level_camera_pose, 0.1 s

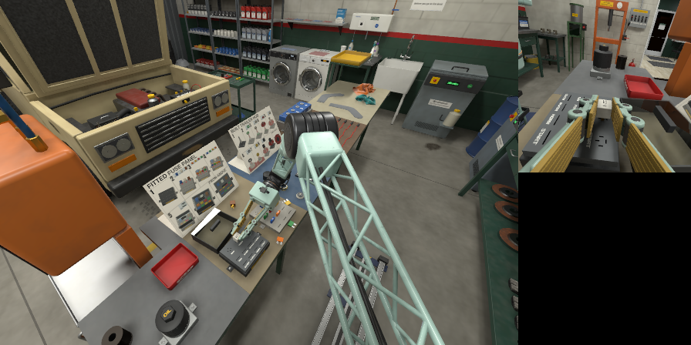R -86 787 486, -56 34 -76, -81 0 59, 27. Camera 872, 0 67 75, 100 0 0
R479697372444534424419500559027

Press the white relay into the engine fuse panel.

R478697372445534424419500559000
